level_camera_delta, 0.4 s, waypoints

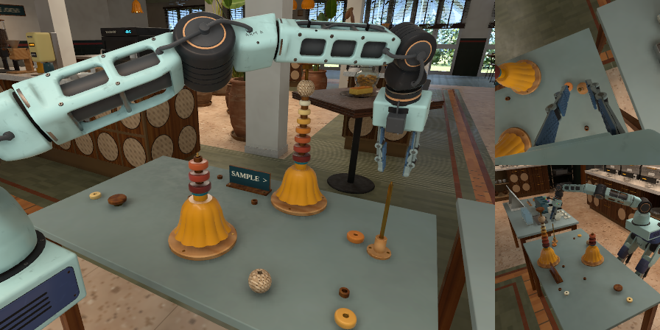R 340 273 674, 22 92 33, 83 0 -56, 41. Base. Camera 524, 0 38 93, 100 0 0

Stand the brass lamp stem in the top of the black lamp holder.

R500621500500500500500 B500500500
